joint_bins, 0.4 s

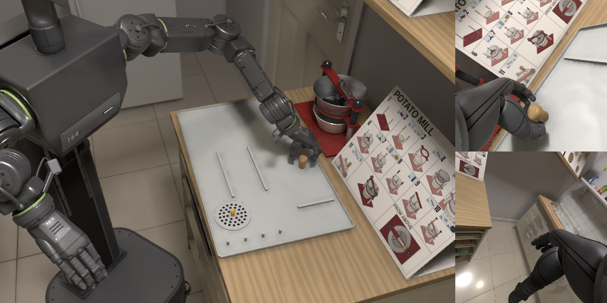R joints 153 87 -131 137 80 -79 51, 401 -299 318, 0 0 -100, 100 0 0, 81, tips 13 -10 103, 18 89 104, 3 90 105, -11 90 102, -24 88 86. L joints 45 68 -66 99 34 -59 75, 522 404 42, 0 0 -100, -87 -49 0, 42, tips 12 -12 104, 20 -66 105, 5 -67 105, -8 -34 55, -18 -33 50. Torso joints 778. Base. Camera 848 -521 1012, -38 60 -70, 84 54 0

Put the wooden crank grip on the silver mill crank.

128 128 128 128 128 128 128 255 128 128 128 128 128 128 128 128 128 128 128 128 128 128 128 127 128 128 128 125 128 129 90 128 122 128 128 133 127 128 133 128 128 128 128 128 128 128 128 128 128 128
